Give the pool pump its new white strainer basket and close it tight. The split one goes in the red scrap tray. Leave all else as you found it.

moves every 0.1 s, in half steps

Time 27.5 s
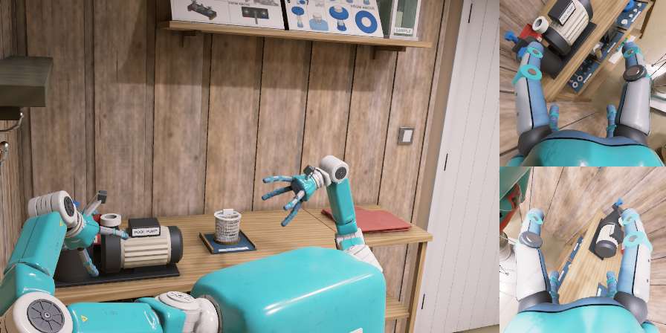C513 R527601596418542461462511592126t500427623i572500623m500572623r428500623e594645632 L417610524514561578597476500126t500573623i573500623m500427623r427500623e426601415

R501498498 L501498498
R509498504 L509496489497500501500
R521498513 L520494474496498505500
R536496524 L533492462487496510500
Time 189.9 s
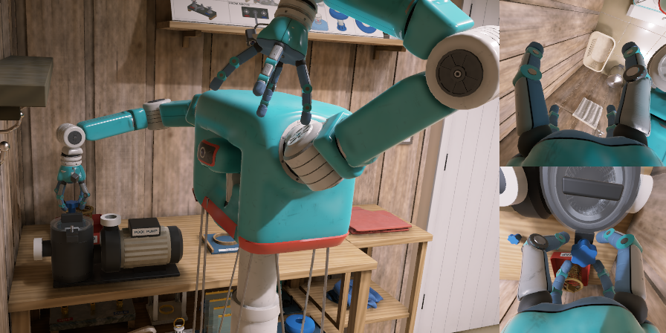C513 R371619616500600500403500523054t500466623i534500623m500533623r467500623e431551655 L505513441468591472508532595126t500573623i573500623m500427623r427500623e571495412

R500498500500380500500
R500498500500380500500
R500498500498380499500
R502498501498380499500
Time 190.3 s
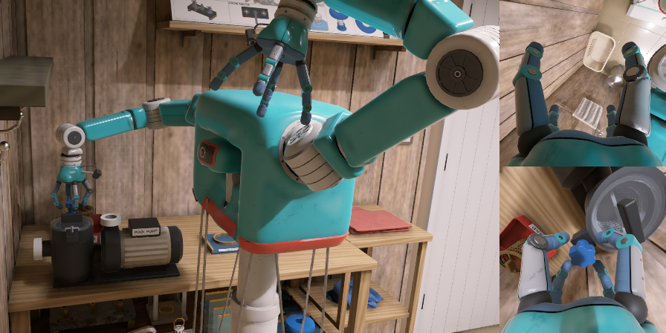C513 R371619616500600499421500438054t500466623i534500623m500534623r467500623e431551655 L505513441468591472508532595126t500573623i573500623m500427623r427500623e571495412

R502498501500380500500e499486502
R502498501500380500500
R500496500498380499500
R500498500498378499500
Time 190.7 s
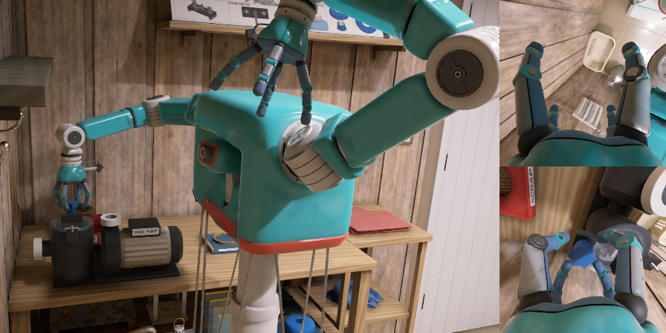C513 R371619616500600499499499400054t500466623i534500623m500534623r467500623e430549655 L505513441468591472508532595126t500573623i573500623m500427623r427500623e571495412

R500498500500380500500
R500498500500380500500
R500498500498380499500
R500498500498380499500
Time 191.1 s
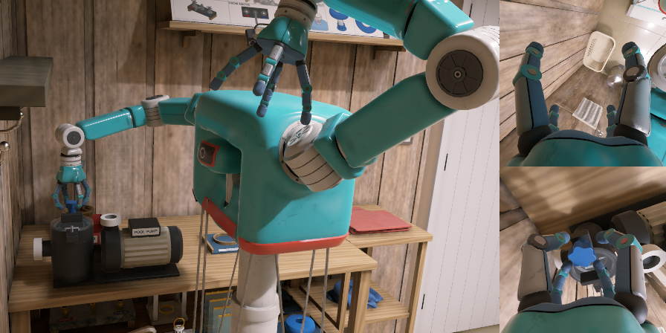C513 R371619616501600500570499429054t500466623i534500623m500534623r467500623e430548655 L505513441468591472508532595126t500573623i573500623m500427623r427500623e571495412

R500498500497380501500
R503496499497380501500
R502498501500388500500
R502498501500430500500
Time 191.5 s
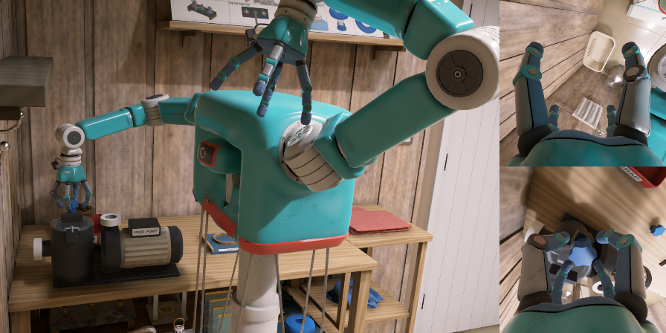C513 R371619616500600500599500515054t500466623i534500623m500534623r467500623e430548655 L505513441468591472508532595126t500573623i573500623m500427623r427500623e571495412

R500498500500476500500
R500498500500496500500
hold
R502498501t500504500i496500500m500496500r503500500
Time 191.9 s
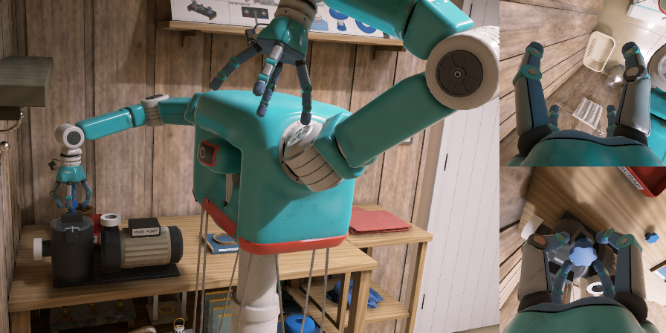C513 R371619616500600500598500520054t500466623i534500623m500533623r467500623e429548655 L505513441468591472508532595126t500573623i573500623m500427623r427500623e571495412

Rt500512500i489500500m500488500r511500500
Rt500512500i489500500
Rt500506500i489500500m500490500r511500500
Rt500503500i495500500m500495500r504500500
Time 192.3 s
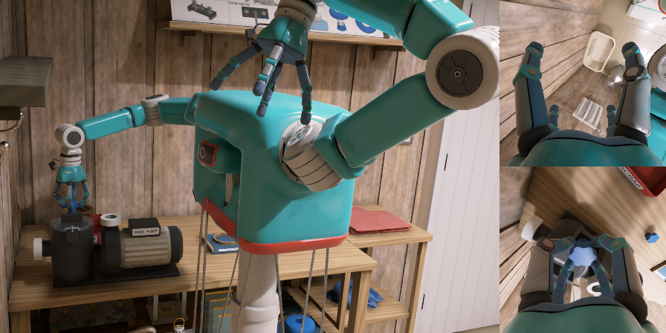C513 R371619616500600500598500519033t500476624i524500624m500523623r477500623e430548655 L505513441468591472508532595126t500573623i573500623m500427623r427500623e571495412

Rt500502499i499500500m500499500r501500500
Rt500511495i486500494m500487494r513500494
Rt500519490i475500486m500475486r524500487
R502498501500506500500t500522488i470500482m500471482r528500483
R502496501500532500500r528500484
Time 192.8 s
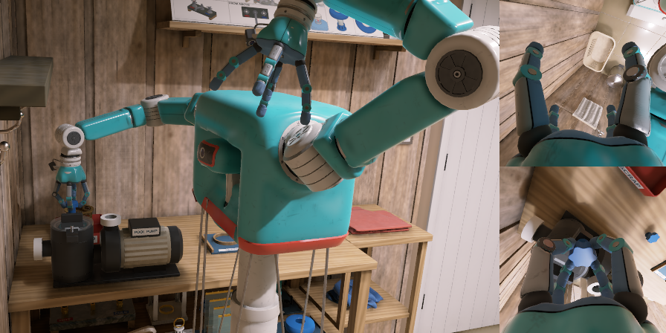C513 R371619616500600500598500519029t500478623i522500623m500521622r478500622e430548655 L505513441468591472508532595126t500573623i573500623m500427623r427500623e571495412

R502496501500564500500t500523487i469500481m500470481r529500482
R502496501502590501500t500524487i469500480m500469480r530500481
R502496501502604501500i468500480
R502496501500610500500e498496499
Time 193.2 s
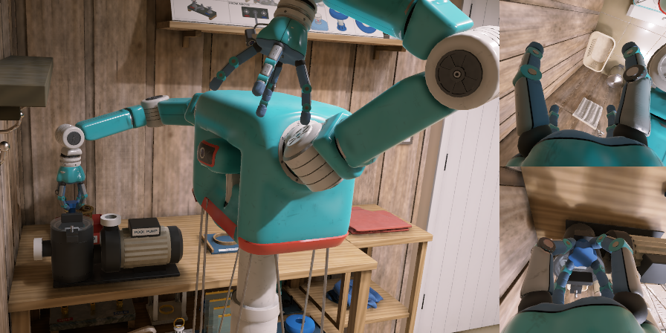C513 R371619616500600500591500458029t500478622i522500622m500521622r479500622e430549655 L505513441468591472508532595126t500573623i573500623m500427623r427500623e571495412

R502496501500612500500
R502496501502612501500
R504496502502612501500
R504496502500612500500
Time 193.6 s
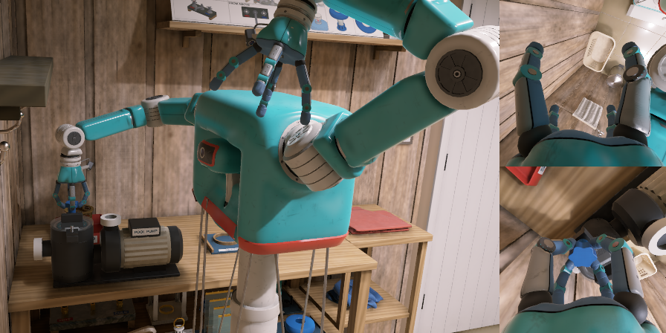C513 R371619616500600500530500405029t500479622i522500622m500521622r479500622e430549655 L505513441468591472508532595126t500573623i573500623m500427623r427500623e571495412

R504496502501612498500
R504496502501612498500t500523488i469500481m500470481r530500482
R504496502502610501500
R504496502502612501500
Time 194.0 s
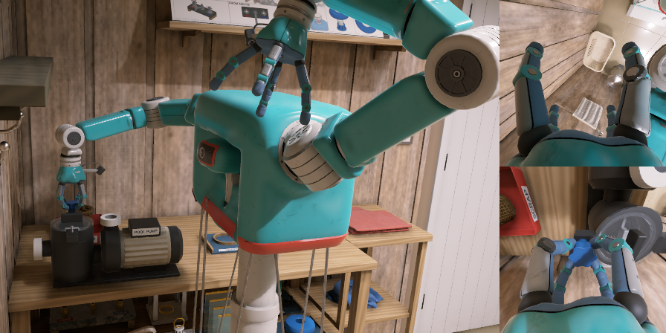C513 R371619616500600500450500413029t500479623i522500622m500521622r479500622e430550655 L505513441468591472508532595126t500573623i573500623m500427623r427500623e571495412

R504496502500612500500
R504496502500612500500t500522488i470500482m500470482r529500483
R504496502500612500500e498500499
R504496502503612499500
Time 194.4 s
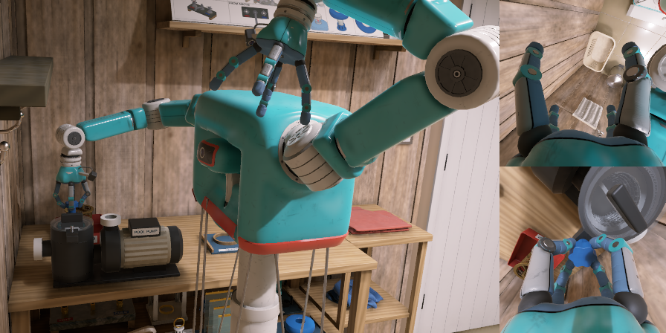C513 R371620616499600500402499479029t500479623i522500622m500521622r479500622e431551655 L505513441468591472508532595126t500573623i573500623m500427623r427500623e571495412

R504496502503612499500
R504496502500612500500i471500483m500471483r528500484
R504496502500612500500
R504496502502612501500
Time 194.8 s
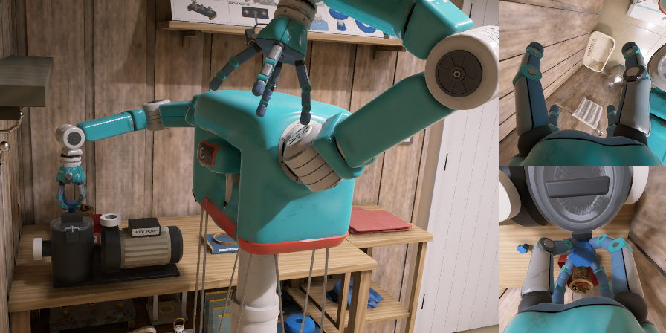C513 R371620616500600500419500558029t500479623i522500622m500521622r479500622e431552655 L505513441468591472508532595126t500573623i573500623m500427623r427500623e571495412

R502496501502612501500
R502496501500612500500e500500500
R502496501500612500500
R501496503502612501500
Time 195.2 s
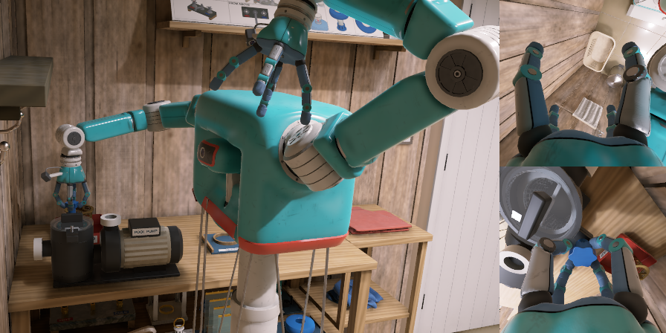C513 R371620616500600500489500599029t500479623i522500622m500521622r479500622e431553655 L505513441468591472508532595126t500573623i573500623m500427623r427500623e571495412

R501496503502604501500
R501496503500566500500
R501496503500524500500
hold
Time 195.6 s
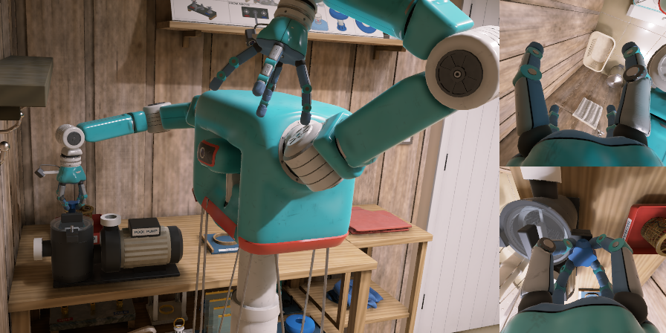C513 R371620616500600500538500592029t500478623i522500622m500521622r479500622e431554655 L505513441468591472508532595126t500573623i573500623m500427623r427500623e571495412

hold
Rt500516492i477499488m500478488r522499489
R501496503500498500500t500506498i492500497m500492497r508500497
R501496503500492500500t500499500i501500500m500501500r499500500
R501496503500484500500t500498500i502500500m500502500r498500500
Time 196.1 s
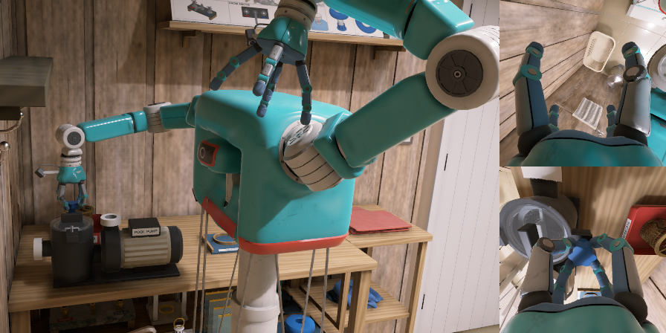C513 R371619616500600500535500594033t500476623i524500623m500522623r477500623e431554655 L505513441468591472508532595126t500573623i573500623m500427623r427500623e571495412

R501496503500456500500t500497500i503500500m500503500r497500500
R502496501500426500500t500497500i503500500m500504500r497500500
R500498500500402500500t500491500i509500500m500510501r491500500
R501498498498388499500i510500500
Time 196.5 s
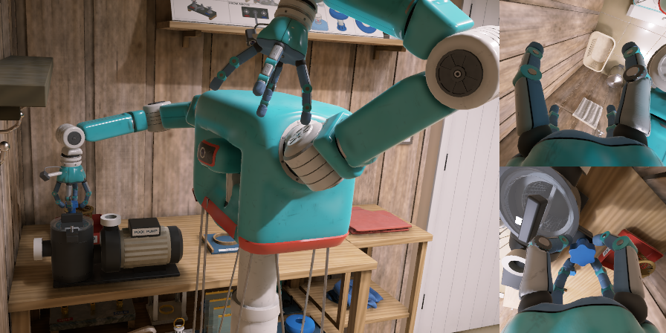C513 R371619616500600501477500597046t500470623i530500623m500528623r471500623e431553655 L505513441468591472508532595126t500573623i573500623m500427623r427500623e571495412

R500498500498382499500i507500500r494500500
R500498500498380499500i502500500
R502498501500380500500m500502500
R502498501500380500500
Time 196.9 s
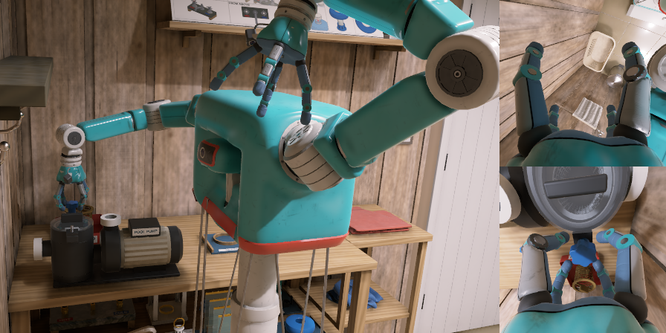C513 R371619616500600501410499543054t500466623i534500623m500533623r467500623e431552655 L505513441468591472508532595126t500573623i573500623m500427623r427500623e571495412

R501498498498380499500e499486502
R501498498498380499500
R500496500498380499500
R500496500498380499500
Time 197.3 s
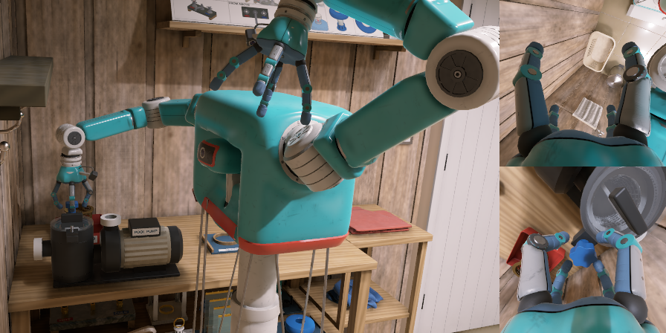C513 R371619616500600500410500456054t500466623i534500623m500534623r467500623e430550655 L505513441468591472508532595126t500573623i573500623m500427623r427500623e571495412

R500498500500380500500
R502498501500380500500
R503498499498380499500
R501498498498380499500
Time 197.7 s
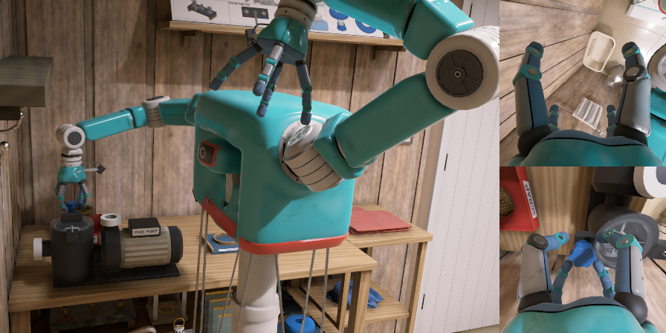C513 R371619616500600500478500403054t500466623i534500623m500534623r467500623e430549655 L505513441468591472508532595126t500573623i573500623m500427623r427500623e571495412

R500498500498380499500
R500498500498380499500
R500498500499380502500
R500498500499380502500
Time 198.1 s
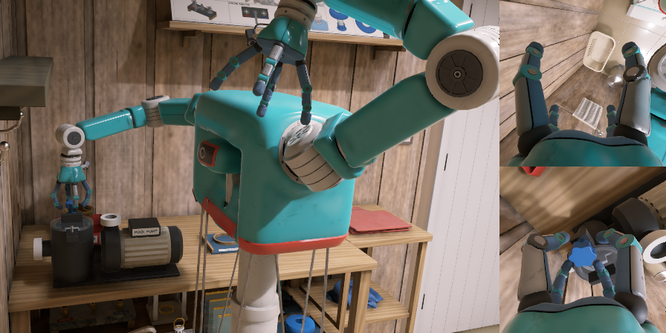C513 R371619616500600500562500422054t500466623i534500623m500534623r467500623e430549655 L505513441468591472508532595126t500573623i573500623m500427623r427500623e571495412

R502498501500380500500
R502498501498378499500
R500496500498380499500
R500496500500388500500
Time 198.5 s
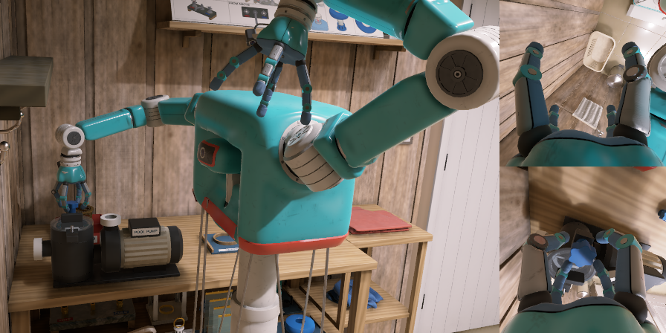C513 R371619616500600500600500499054t500466623i534500623m500534623r467500623e430548655 L505513441468591472508532595126t500573623i573500623m500427623r427500623e571495412

R500498500500428500500
R502498501
hold
hold
Rt500505500i496500500m500495500r504500500
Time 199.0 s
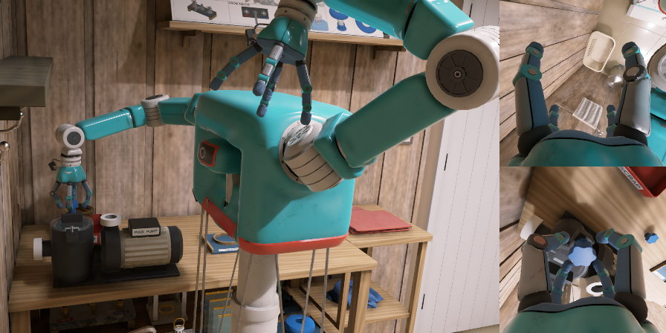C513 R371619616501600500598499520054t500466623i534500623m500534623r467500623e430548655 L505513441468591472508532595126t500573623i573500623m500427623r427500623e571495412

Rt500512500i488500500m500488500r511500500
Rt500512500i488500500m500487500r511500500
Rt500504500i494500500m500497499r506500500
Rt500509496i488500495m500487494r512500495
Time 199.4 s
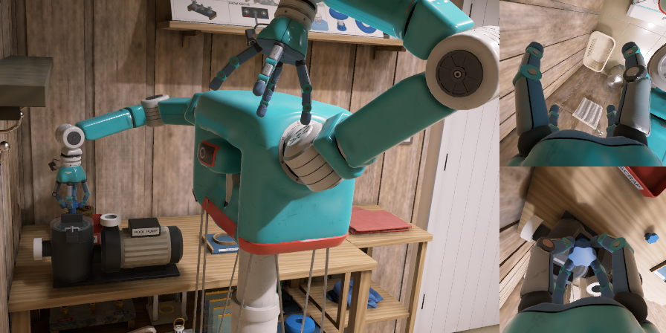C513 R371619616500600500598500520034t500476624i524500623m500523623r476500623e430548655 L505513441468591472508532595126t500573623i573500623m500427623r427500623e571495412

Rt500517491i477500488m500477487r523500488
R500498500500504500500t500524487i469500481m500469481r531500481
R502496501500532500500t500525485i467500478m500467478r533500478e498494499
R502496501500566500500t500526484i466500477m500466477r534500477
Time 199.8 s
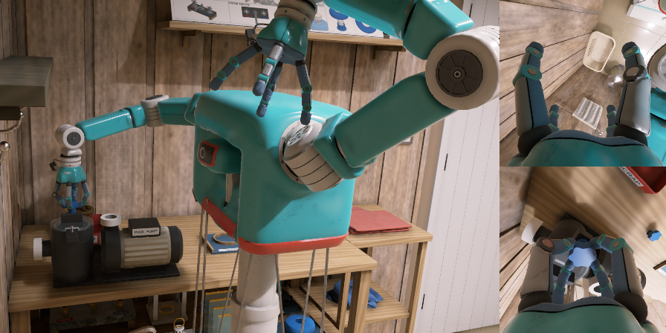C513 R371620616501600500599499516029t500478622i522500622m500520621r478500622e429548655 L505513441468591472508532595126t500573623i573500623m500427623r427500623e571495412

R502496501502590501500
R502496501502604501500t500526483i465500475m500465475r535500475
R502496501502612501500
R502496501500612500500
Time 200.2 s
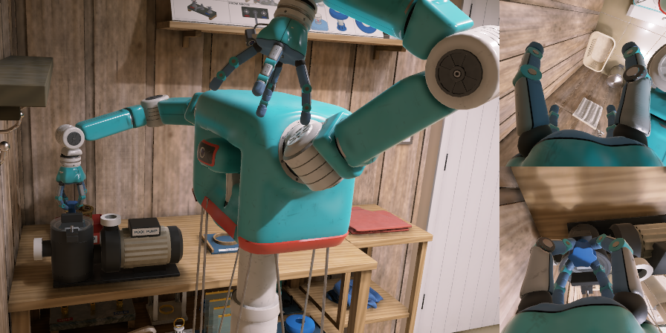C513 R371620616500600500580500440028t500478622i522500622m500520621r478500621e430549655 L505513441468591472508532595126t500573623i573500623m500427623r427500623e571495412

R502496501500612500500t500528482i464500473m500464473r537500473
R502496501502612501500
R502496501502612501500
R504496502500612500500e498500499
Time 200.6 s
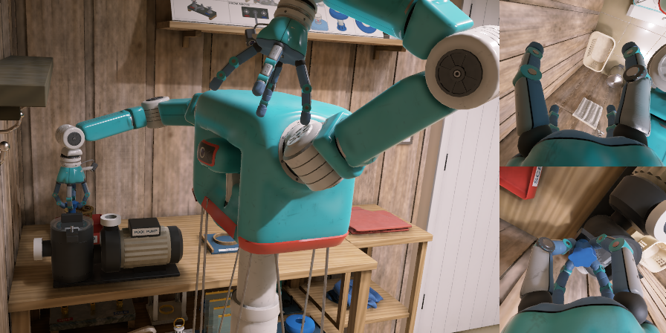C513 R371620616500600500510500400028t500479622i522500622m500520621r478500621e430550655 L505513441468591472508532595126t500573623i573500623m500427623r427500623e571495412

R504496502500612500500
R504496502501612498500
R504496502501612498500
R504496500503612499500
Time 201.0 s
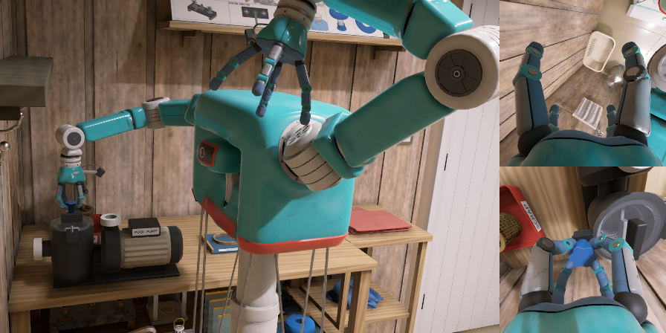C513 R371620616500600499433499426028t500479622i522500622m500520621r478500621e430550655 L505513441468591472508532595126t500573623i573500623m500427623r427500623e571495412

R504496500502612501500
R504496500500612500500
R504496500500612500500e498500499
R504496500501612498500
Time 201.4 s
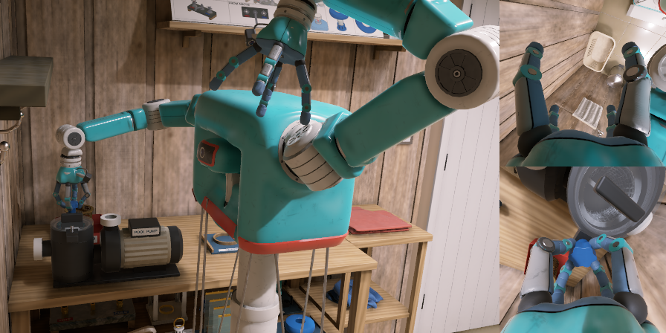C513 R371620616499600500401499490028t500479622i522500622m500520621r478500621e431551655 L505513441468591472508532595126t500573623i573500623m500427623r427500623e571495412

R504496500501612498500
R504496500500612500500
R504496500502612501500
R504496500500612500500
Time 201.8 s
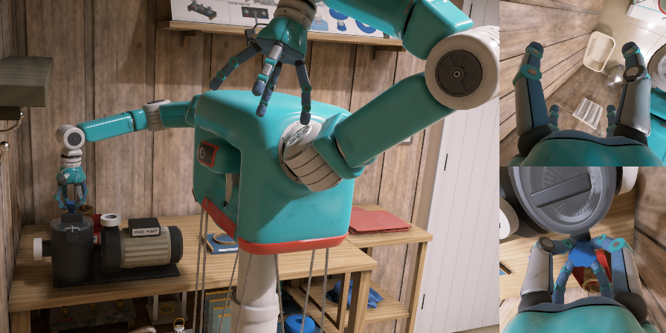C513 R371620616499600500426499567028t500479622i522500622m500520621r479500621e431552655 L505513441468591472508532595126t500573623i573500623m500427623r427500623e571495412

R504496500500612500500
R504496500500612500500
R504496500500612500500e500500500
R503496499500604500500
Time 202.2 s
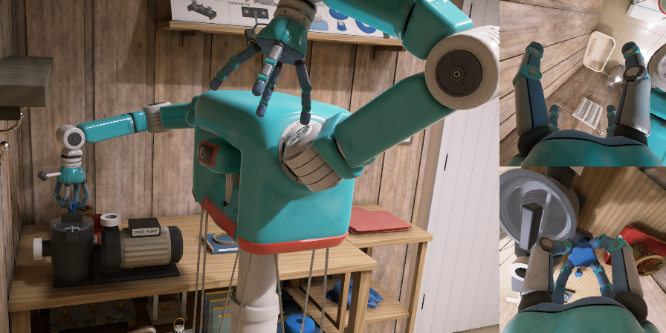C513 R371620616500600500510500600028t500479622i522500622m500520621r479500621e431553655 L505513441468591472508532595126t500573623i573500623m500427623r427500623e571495412

R503496499500566500500
R503496499500526500500
hold
hold
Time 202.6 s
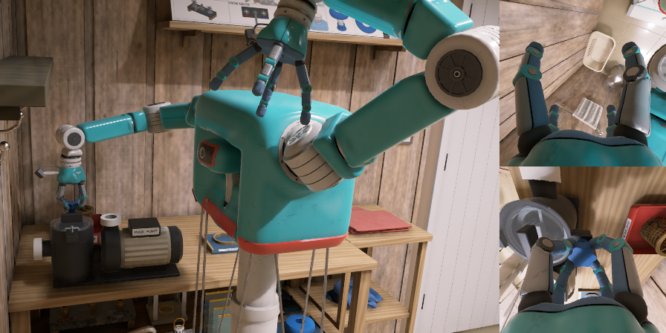C513 R371620616500600500538500593029t500479622i522500622m500520621r479500621e431554655 L505513441468591472508532595126t500573623i573500623m500427623r427500623e571495412

R502494501500524500500
R502496501500544500500
R502496501500534500500
hold
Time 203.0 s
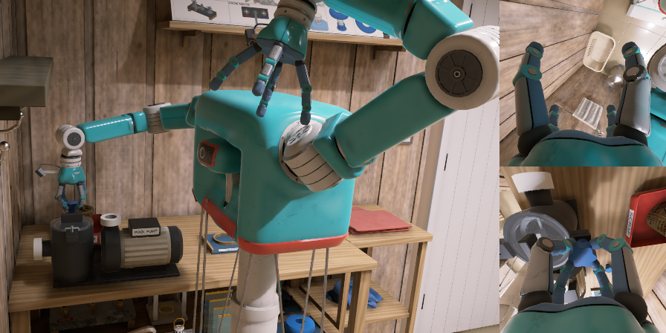C513 R371620616500600500555500584029t500478622i521500621m500520621r479500621e431554655 L505513441468591472508532595126t500573623i573500623m500427623r427500623e571495412

R502496501500506500500
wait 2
Rt500522488i471499482m500471482r529499482
Rt500508497i489500496m500489496r511500496
Rt500499500i501500500m500501500r499500500
R502492501t500498500i502500500m500502500r498500500
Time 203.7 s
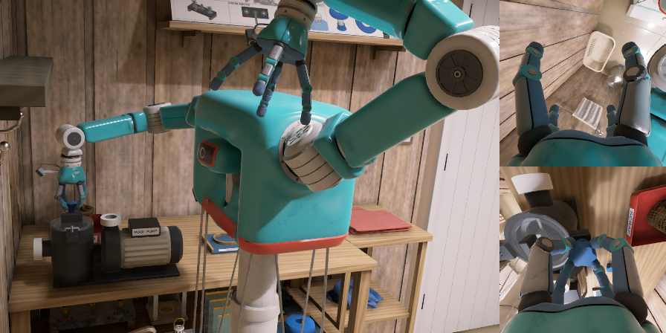C513 R371620616500600500556500583033t500476623i524500622m500522622r477500622e431554655 L505513441468591472508532595126t500573623i573500623m500427623r427500623e571495412

R502476501t500498500i502500500m500503500r498500500
R504458502500500500500t500497500i503500500m500503500r497500500
R518450514498490504500t500489500i511500501m500512501r489500501
R533452529494476508500t500489500r489500501
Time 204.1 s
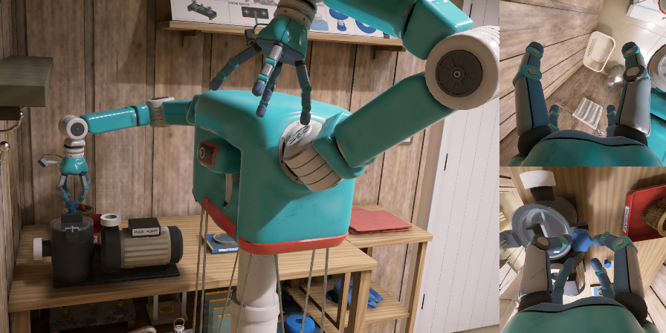C513 R373612618498600499552502586047t500468623i530500623m500529622r471500623e433549657 L505513440468591473508532595126t500573623i573500623m500427623r427500623e571495412

R550474542494454515500i509500501m500510501r491500501
R559496546493434521500r495500500
R560506544496426526500r497500500
R555508540501424529500
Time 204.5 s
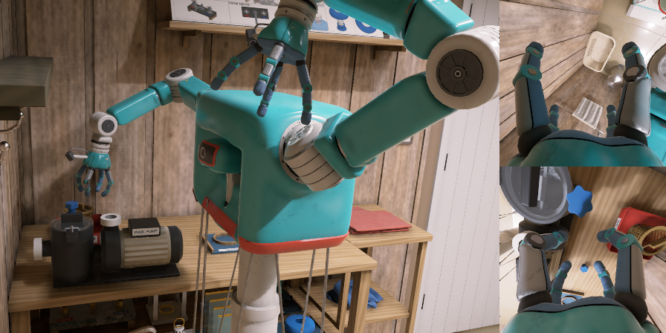C513 R385611628483598492505509599059t500463623i536500623m500536623r464500623e447528666 L505513441468591472508532595126t500573623i573500623m500427623r427500623e571495412

R555514540508420527500e509356458
R557518545516414524500
R558518552522410520500
R562524554527406513500
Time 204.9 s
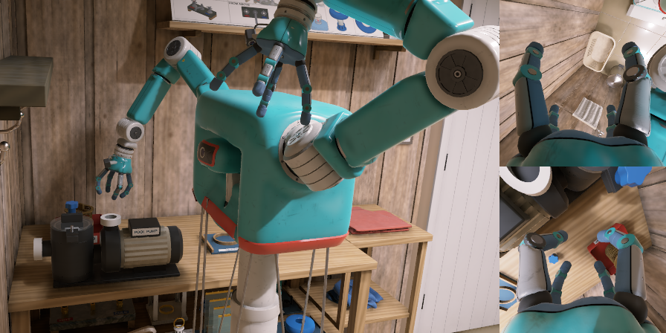C513 R397615638472596491443491582060t500463623i536500623m500536623r464500623e448504657 L505513441468591472508532595126t500573623i573500623m500427623r427500623e571495412

R559532551531404509500
R554540546533404505500
R550548540530406500500
R545554538528408496500
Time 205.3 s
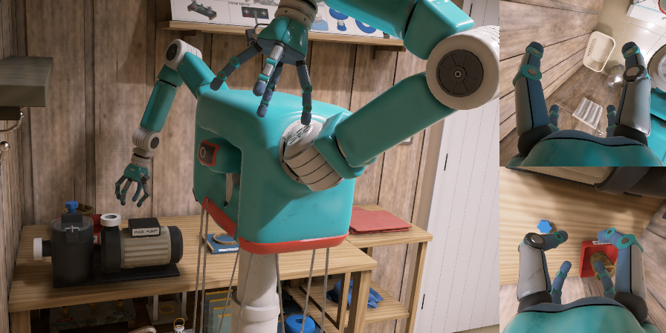C513 R409625648475597495405477520060t500463623i536500623m500536623r464500623e448505658 L505513441468591472508532595126t500573623i573500623m500427623r427500623e571495412

R538550533523418492500e489538511
R530544528518430488500
R525538523515436485500
R523538523512436486500
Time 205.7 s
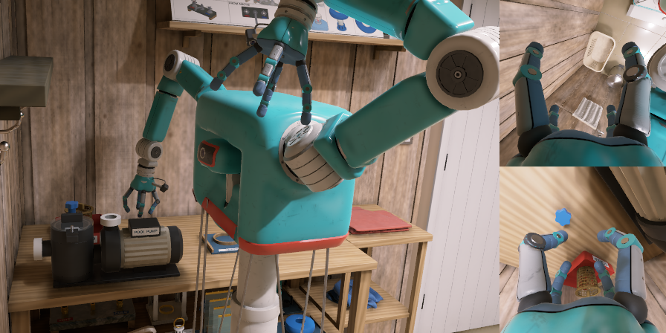C513 R415635654486599499407486466060t500463623i536500623m500536623r464500623e447513661 L505513440468591473508532595126t500573623i573500623m500427623r427500623e571495413

R523540523510436487500
R523542523506438485500
R524550521504444486500
R523560518503454488500
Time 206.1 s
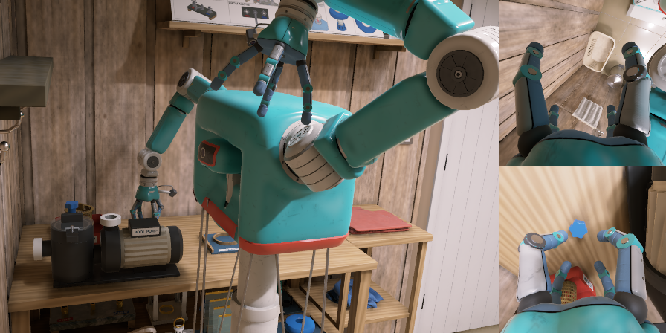C513 R421646659497600499428498430060t500463623i536500623m500536623r464500623e457528670 L505513441468591472508532595126t500573623i573500623m500427623r427500623e571495413

R514552512501472492500
R507536505
R502516501
R500504500
